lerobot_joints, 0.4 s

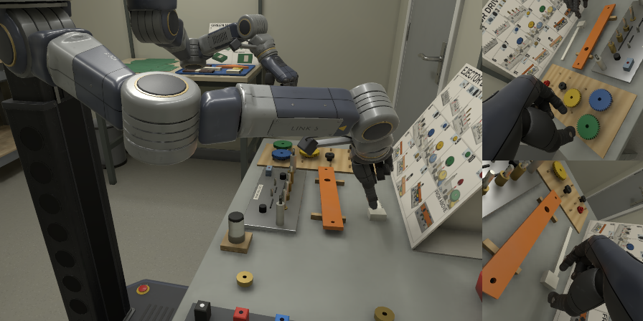R joints 21 76 -86 48 110 -59 -85, 638 -60 63, 29 3 -96, -9 100 0, 22, tips 15 21 125, 15 72 126, 6 43 74, -10 41 66, -21 39 59. L joints 88 67 -81 119 75 -72 -3, 408 270 138, 0 0 -100, -87 50 0, 11, tips 15 -29 124, 15 -65 126, 6 -44 74, -10 -40 66, -21 -39 59. Torso joints 567. Base. Camera 544 -718 426, -22 88 -42, 97 24 -2
{"right_j1.pos": 21.1, "right_j2.pos": 76.1, "right_j3.pos": -85.8, "right_j4.pos": 48.3, "right_j5.pos": 110.5, "right_j6.pos": -58.6, "right_j7.pos": -84.9, "right_grip.pos": 23, "right_thumb_x.pos": 14.6, "right_thumb_y.pos": 20.8, "right_thumb_z.pos": 124.8, "right_index_x.pos": 15.1, "right_index_y.pos": 72.4, "right_index_z.pos": 125.7, "right_middle_x.pos": 6.3, "right_middle_y.pos": 43.2, "right_middle_z.pos": 73.9, "right_ring_x.pos": -10.0, "right_ring_y.pos": 40.6, "right_ring_z.pos": 65.6, "right_little_x.pos": -21.1, "right_little_y.pos": 38.8, "right_little_z.pos": 59.2, "left_j1.pos": 87.8, "left_j2.pos": 66.7, "left_j3.pos": -81.1, "left_j4.pos": 119.4, "left_j5.pos": 75.0, "left_j6.pos": -71.5, "left_j7.pos": -2.6, "left_grip.pos": 11, "left_thumb_x.pos": 15.0, "left_thumb_y.pos": -28.6, "left_thumb_z.pos": 124.3, "left_index_x.pos": 15.1, "left_index_y.pos": -65.5, "left_index_z.pos": 125.7, "left_middle_x.pos": 6.1, "left_middle_y.pos": -43.7, "left_middle_z.pos": 73.8, "left_ring_x.pos": -9.8, "left_ring_y.pos": -39.8, "left_ring_z.pos": 66.0, "left_little_x.pos": -20.9, "left_little_y.pos": -39.3, "left_little_z.pos": 59.2, "t1.pos": 566.9, "forward.pos": 0.0, "left.pos": 0.0, "turn_left.pos": 0.0}

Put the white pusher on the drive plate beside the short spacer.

{"right_j1.pos": 14.8, "right_j2.pos": 75.0, "right_j3.pos": -83.6, "right_j4.pos": 39.4, "right_j5.pos": 111.1, "right_j6.pos": -59.5, "right_j7.pos": -91.8, "right_grip.pos": 23, "right_thumb_x.pos": 14.7, "right_thumb_y.pos": 20.6, "right_thumb_z.pos": 124.8, "right_index_x.pos": 15.0, "right_index_y.pos": 72.5, "right_index_z.pos": 125.6, "right_middle_x.pos": 6.3, "right_middle_y.pos": 42.9, "right_middle_z.pos": 73.5, "right_ring_x.pos": -10.0, "right_ring_y.pos": 40.6, "right_ring_z.pos": 65.2, "right_little_x.pos": -21.2, "right_little_y.pos": 39.2, "right_little_z.pos": 59.0, "left_j1.pos": 88.0, "left_j2.pos": 66.6, "left_j3.pos": -81.3, "left_j4.pos": 119.6, "left_j5.pos": 74.9, "left_j6.pos": -71.5, "left_j7.pos": -2.6, "left_grip.pos": 11, "left_thumb_x.pos": 15.1, "left_thumb_y.pos": -28.5, "left_thumb_z.pos": 124.3, "left_index_x.pos": 14.5, "left_index_y.pos": -64.9, "left_index_z.pos": 125.7, "left_middle_x.pos": 5.8, "left_middle_y.pos": -43.9, "left_middle_z.pos": 73.7, "left_ring_x.pos": -9.9, "left_ring_y.pos": -39.8, "left_ring_z.pos": 66.0, "left_little_x.pos": -20.6, "left_little_y.pos": -39.3, "left_little_z.pos": 59.3, "t1.pos": 566.9, "forward.pos": -0.2, "left.pos": -0.2, "turn_left.pos": 0.0}
